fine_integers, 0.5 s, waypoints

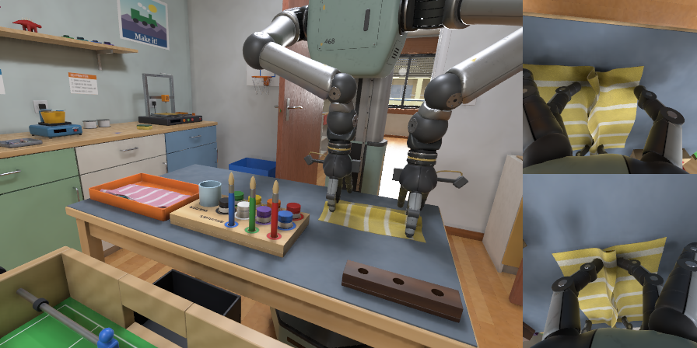R 377 110 20, -1 1 -100, -99 -15 1, 18, tips 0 -19 145, 23 102 130, 0 17 147, -23 103 129. L 373 302 20, 5 2 -100, 99 16 5, 80, tips 0 46 145, 23 -102 129, 0 -51 146, -23 -102 129. Base. Camera 1081 367 318, -77 -56 -29, -60 80 2
37677,10981,1996,-23837,20443,243,1832,0,-1892,14494,2303,10154,13019,0,1711,14675,-2303,10273,12910,37344,30176,2024,20128,23770,687,7954,0,4632,14514,2303,-10245,12913,0,-5092,14627,-2303,-10242,12921,0,0,0

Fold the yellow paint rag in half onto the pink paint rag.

37707,11015,1977,-23844,20445,246,1831,0,-1950,14543,2303,10336,12914,0,1681,14687,-2303,10278,12934,38304,30329,1713,20031,23705,842,6823,0,4587,14482,2303,-10219,12944,0,-4330,14722,-2303,-10234,12930,0,4,1
